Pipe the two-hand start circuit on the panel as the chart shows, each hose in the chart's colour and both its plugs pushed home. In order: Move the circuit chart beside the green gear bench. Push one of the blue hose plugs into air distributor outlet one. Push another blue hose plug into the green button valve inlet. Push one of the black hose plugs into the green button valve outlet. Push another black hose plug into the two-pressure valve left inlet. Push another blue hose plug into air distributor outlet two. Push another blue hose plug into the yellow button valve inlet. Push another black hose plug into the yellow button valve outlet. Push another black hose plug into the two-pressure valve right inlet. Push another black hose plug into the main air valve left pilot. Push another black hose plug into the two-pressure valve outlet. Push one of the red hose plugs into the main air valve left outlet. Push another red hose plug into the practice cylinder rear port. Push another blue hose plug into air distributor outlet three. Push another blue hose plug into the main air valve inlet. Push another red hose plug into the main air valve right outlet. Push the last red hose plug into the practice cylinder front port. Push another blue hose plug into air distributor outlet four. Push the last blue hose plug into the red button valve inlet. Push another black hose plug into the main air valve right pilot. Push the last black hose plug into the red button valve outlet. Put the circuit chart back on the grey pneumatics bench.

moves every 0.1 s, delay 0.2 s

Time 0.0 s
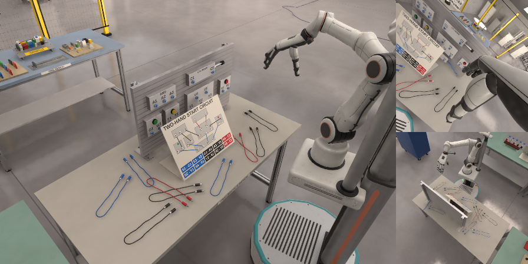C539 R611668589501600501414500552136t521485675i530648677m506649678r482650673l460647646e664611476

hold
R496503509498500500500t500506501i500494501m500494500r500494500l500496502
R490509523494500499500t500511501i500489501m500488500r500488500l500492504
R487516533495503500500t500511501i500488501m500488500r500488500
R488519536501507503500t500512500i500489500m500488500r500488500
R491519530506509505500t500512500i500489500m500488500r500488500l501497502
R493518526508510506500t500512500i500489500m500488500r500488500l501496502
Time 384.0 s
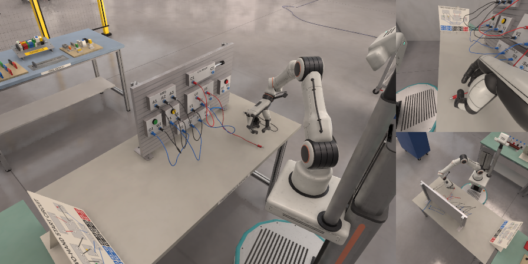C539 R591754562519587455409498458010t524544655i525589657m509562605r486557594l469555585e615640528

R485518501498479497500
R486517501498483497500
R488514500499487498500
R493508499500492499500
hold
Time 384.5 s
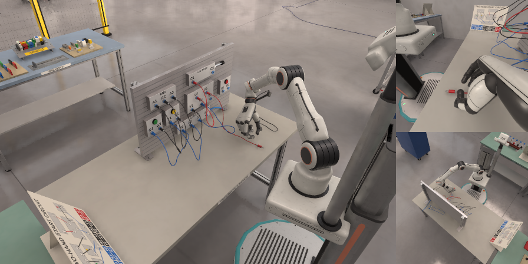C539 R585762564539584463432500427010t524544655i525589657m509562605r486557594l469555585e603651533

hold
hold
hold
R508506493500502500500
R517512487500503500500
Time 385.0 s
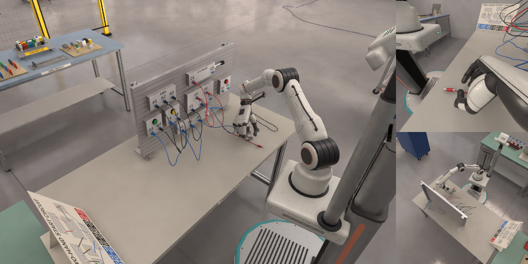C539 R583764564543584466437500422010t524544655i525589657m509562605r486557594l469555585e600654533

R521514484500503500500
R518514485500503501500
R511513491
R504511497
R501509499
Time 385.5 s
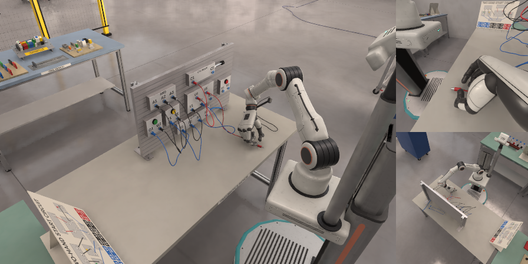C539 R592771558541584463433500426010t524544655i525589657m509562605r486557594l469555585e605652534

R500507499
R500504499
R500502499
hold
hold
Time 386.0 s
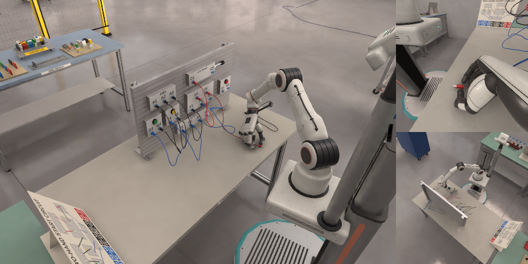C539 R592775558541584463433500426010t525544655i525589657m509562605r486557594l469555585e604654535

Rt500505500i501494500
hold
hold
Rt499503500i500494500
hold
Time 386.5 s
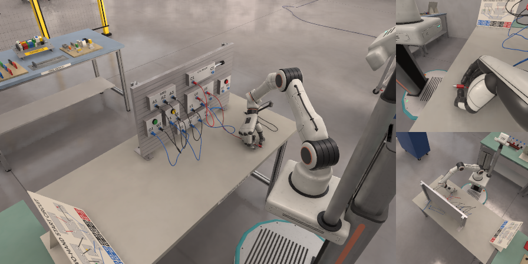C539 R592775558541584464433500426004t525548655i526585657m509562605r486557594l469555585e604654535

Rt499502500i500495500
Rt499499499i500499499
Rt500503498i501495497m500500499r500500498l501500499
Rt500508496i502491495m500500496r500500496l501501496
Rt500511496i502489495m500500495r500500496
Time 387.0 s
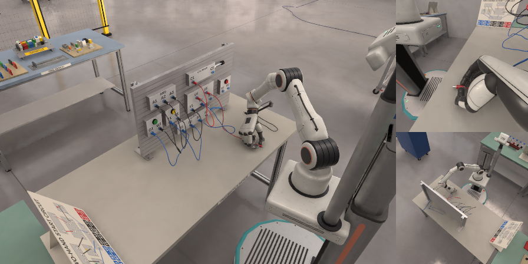C539 R592775557540584464433500426000t525550654i526580657m509562605r486557594l469555585e604654535

R500497499t500507498i501494498m500500495r500500496l501501496
R500494499t500504499i501496499m500500495r500500496l501501496
R500488499t500505498m500500496r500500496
R501481499m500500496r500501496l500501497
R501482499i500495498m500500496r500501496l500501497
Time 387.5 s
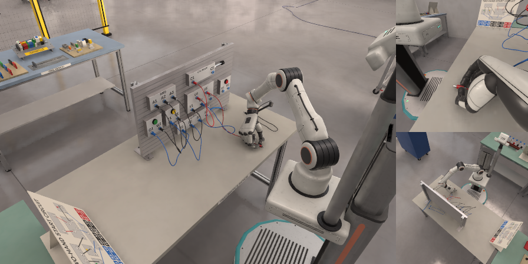C539 R592775558540584463433500425000t525551655i526578656m509562598r486557588l470557579e604654535

R501490499
Rt500506497i500494497m500500496r499501496l500501497
Rt500505498i501495498m500501497l500501497
Rm500501497r499502498
Rm500502498r500502498
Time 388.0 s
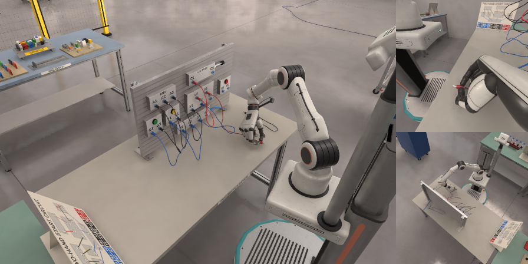C539 R592769558540584464433500425000t525551655i526578657m509562592r486558582l469559574e605650533

R500497499500502499500r500502499
R499491501499507497500
R499485504498513494500
R499480506496518493500
R497477507495522492500t500507497i501494497r499501499
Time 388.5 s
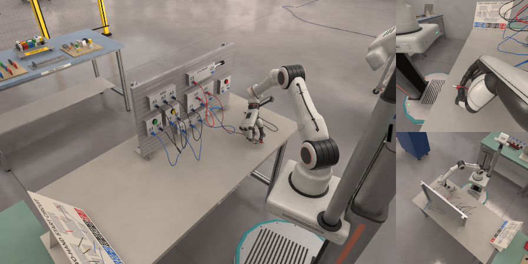C539 R592766558540582460428501430000t525551655i526578657m509564589r486560580l469559572e606650533

R496476507495523491500i501493497
R495476507494522491500t501509496i502492496
R493476507493521491500t501510496i502491496
R492477508492521490500t501511495i502490495
R490479508491521490500
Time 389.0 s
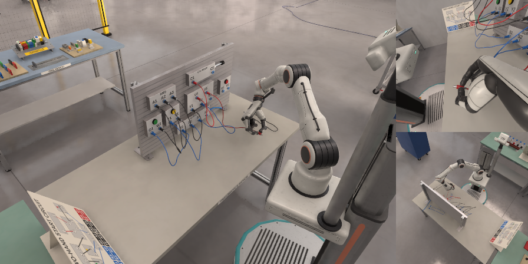C539 R589753561532571437407510464000t525551655i527577657m509564589r485561579l469559572e612649533

R489481508490521490500
R488481508490520490500
R487482509490520489500
R486482509489520489500
R485483508489519489500
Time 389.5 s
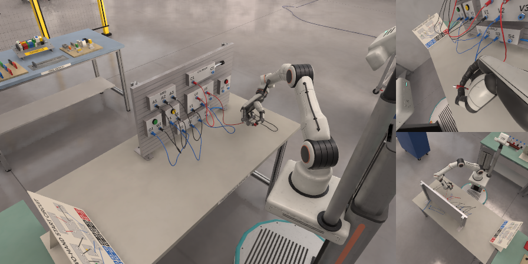C539 R581741566514551415404528501000t525551655i527577657m509564589r485561579l469559572e616649534

R485483508488519489500
R486483509488518489500
R487482510488518489500
R487481510488518489500
R487481510487519489500
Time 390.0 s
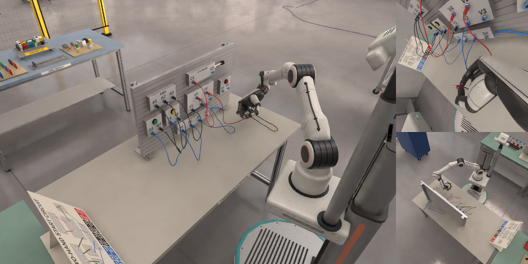C539 R572730571490529405417551524000t525551655i527577657m509564589r485561579l469559572e617649534

R488481510487518489500
R488480510487518489500
R488479510487518490500
R488478511486518490500
R488478511485518490500
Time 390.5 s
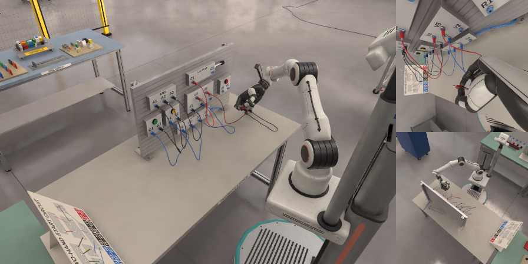C539 R563719577461510408441573533000t525551655i527577657m509564589r485561579l469559572e619645532

R487478511485518490500
R487479510485517490500
R486479511485517490500
R485479511485517490500
R484478510485517490500
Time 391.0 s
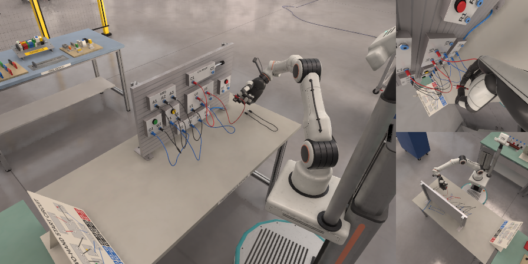C539 R554707585434496425467591525000t525551655i527577657m509564589r485561579l469559572e619639527

R485479510485517491500
R485478511485517491500
R485477511485517490500
R485476510484517490500
R485477509485517491500
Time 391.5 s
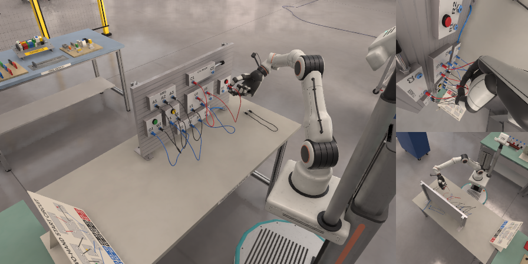C539 R546697592414492449487599507000t525551655i527577657m509564589r485561579l469559572e618634522

R485479510487515493500
R485483511490512495500
R483491514494506497500
R483498515
R484500514
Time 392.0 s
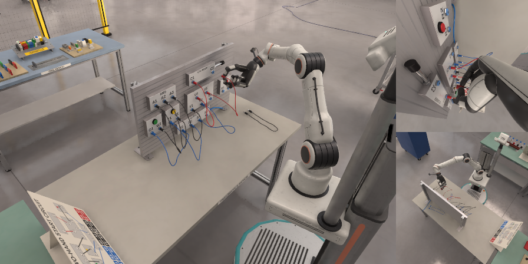C539 R535686601403496475500599484000t525551655i527577657m509564589r485561579l469559572e615630518

R488499510
R494499504
hold
Rt501509496i501492496
Rt501506497i501495497r500501499
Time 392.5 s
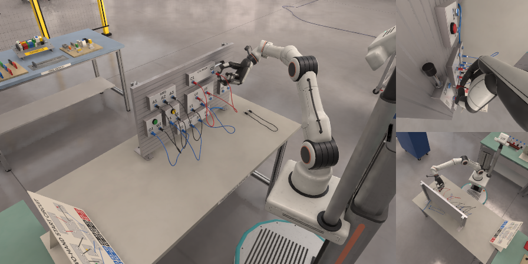C539 R530687606403496475500599484000t525551655i527577657m509564589r485561579l469559572e612635523

R501499499500501500500
hold
Ri500495498
hold
hold
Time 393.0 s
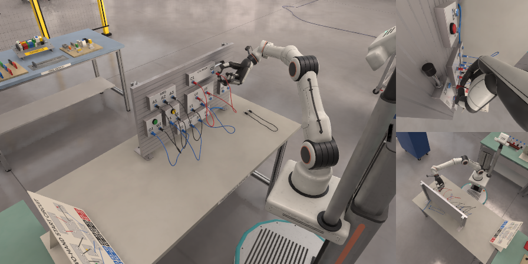C539 R530687606403496476500599484000t525551655i527577657m509564589r486561579l469559572e613634522

hold
R500498498
R501498497
hold
hold
hold
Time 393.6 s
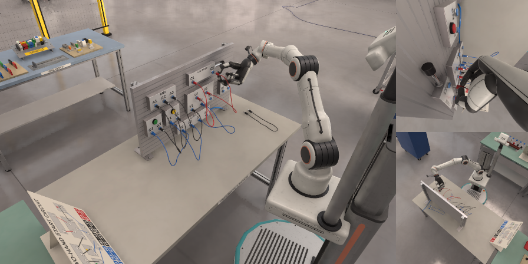C539 R530687606403496476500599484000t525551655i526578657m509564589r486561579l469559572e613634522

R499498500
R497499501
R497499501
R497499501t500505498
R498498501
R498499501
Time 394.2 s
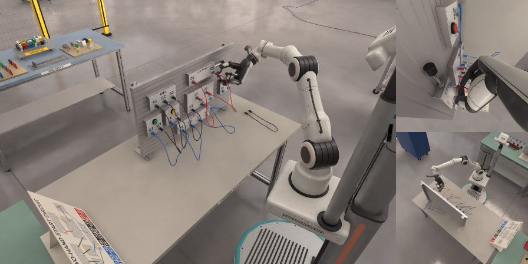C539 R529687607403496476500599484000t525551655i526578657m509564589r486561579l469559572e612635523

R498499501
R498499500
hold
R499498499
hold
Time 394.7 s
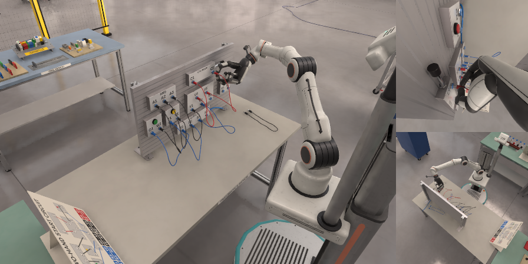C539 R528687608403496476500599484000t525551655i526577657m509564589r486561579l469559572e612636524

hold
Rt500506498i501494497
Rt500507497i501493496
Rt501508496i502492495
Rt500505498i501494497
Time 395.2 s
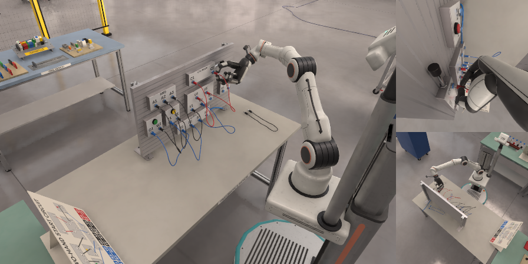C539 R528687608403496476500599484000t524551655i526578657m509564589r486561579l469559572e612636524

Rt500506497
Rt501509496i502491495m500500501r500500501
R500499499
hold
Rt501511495i502489494r500500499
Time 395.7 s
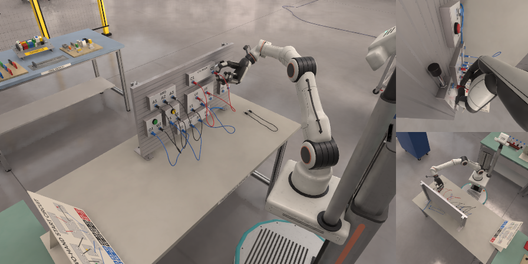C539 R528687608403496476500599484000t524551655i526578657m509564589r486561579l469559572e611636524

R499499499t501513494i502487493m500500499
Rt501515493i502485492
R499499500t502517492i503484490
Rt502519490i503482488
R499499499t502517492i503484490
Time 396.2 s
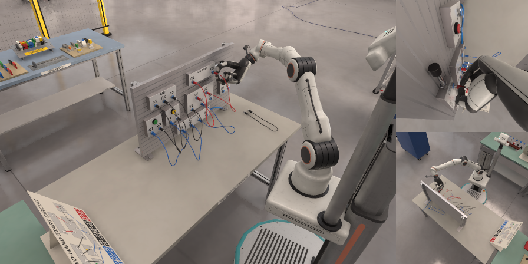C539 R527687608403496476500599484000t524551655i527577657m509564589r486561579l469559572e611637524

Rt503519490i504482488
Ri501480487
R500497499i497481487
R500499498t505519490
R500499499t505517491i503482488r500501499
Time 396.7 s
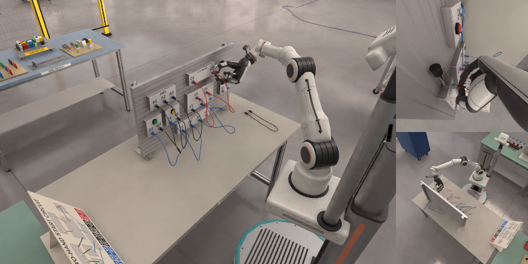C539 R527687609403496476500599484000t522552655i527578658m509564589r486561579l469559572e611637525

R498500500t505515492i503484489
R495500502t505517491i503482488
R494499504t505519490i503480487
R493498505
R494498504
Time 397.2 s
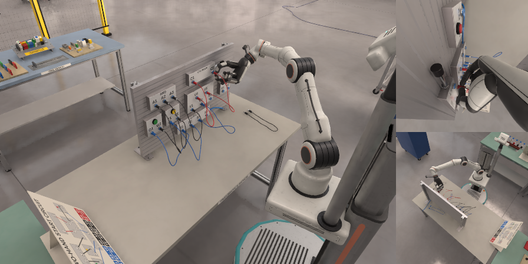C539 R526687610403496476500599484000t522552654i528578658m509564589r486561579l469559572e611639526

R495499502t506518491i503481487
hold
hold
R499499497
R501499496
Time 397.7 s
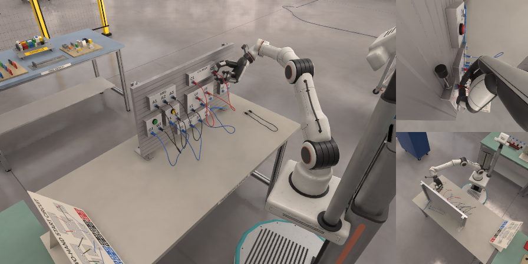C539 R525687611403496476500599484000t522552654i527578658m509564589r486561579l469559572e610640526

R502499496
hold
hold
R501498498
hold
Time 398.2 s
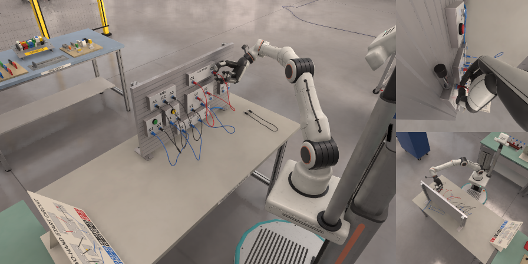C539 R525687611403496476500599484000t523552655i527578658m509564589r486561579l469559572e610639526

hold
Rt506519491r499500500
Rt505516492i503483489
R501499497t502507497i501493496r500500499
Rt500499500i501500500r501500500
Rt500499500i501501500
R501499497t500498500i500502500
Rt500498500i500503500
